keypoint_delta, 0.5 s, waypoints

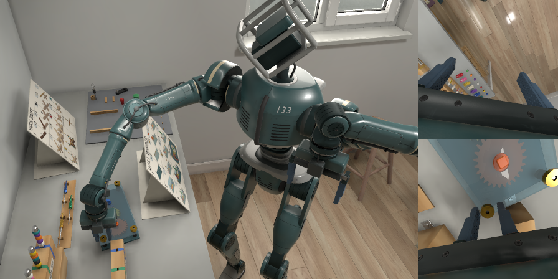R -346 1093 813, 0 100 0, 99 0 12, 32. L 269 683 660, 0 100 0, 84 0 -54, 110. Base. Camera 1932, 1 63 78, 100 -2 0

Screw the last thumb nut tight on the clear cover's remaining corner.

R499484502489501499510501502 L500500500 B500500500
